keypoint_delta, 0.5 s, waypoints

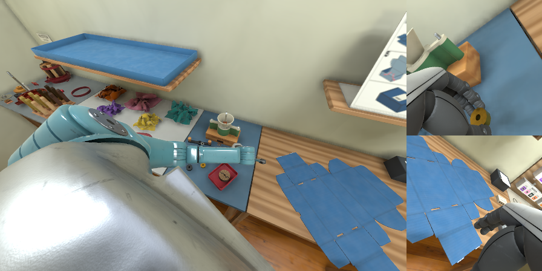R 531 544 -124, 0 100 0, 73 0 68, 96, tips 15 -12 123, 21 106 124, 4 106 125. L 179 653 388, 0 100 0, 2 0 -100, 22, tips 15 -28 124, 24 -64 126, 6 -65 125. Base. Head 47 50. Camera 699, 0 77 64, 100 0 0

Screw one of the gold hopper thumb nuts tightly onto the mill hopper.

R500500500 L512415581495500515506500485t501487497i499508498m500505498 B500500500 E499500
